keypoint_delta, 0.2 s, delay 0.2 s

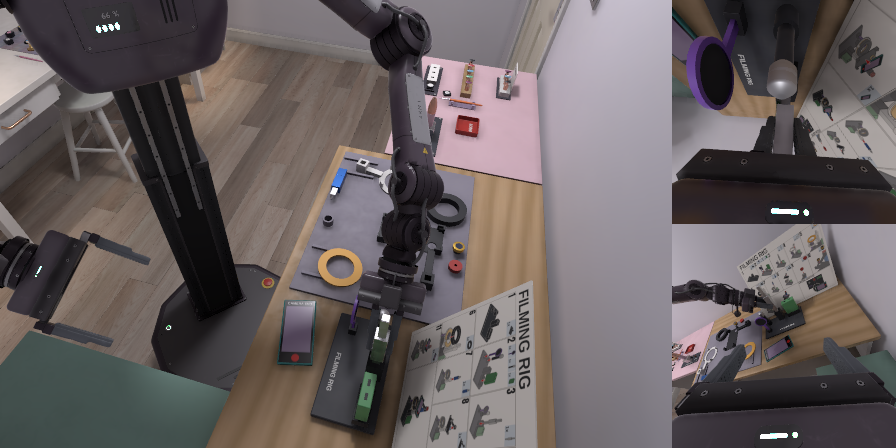R -290 542 324, 86 50 -7, -30 39 -87, 110. L 97 713 341, -19 70 -69, 96 -1 -27, 24. Base. Camera 833, 2 75 66, 100 -3 0

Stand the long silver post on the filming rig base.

R500500500500500500500500500 L500510501488500504513500496 B500500500
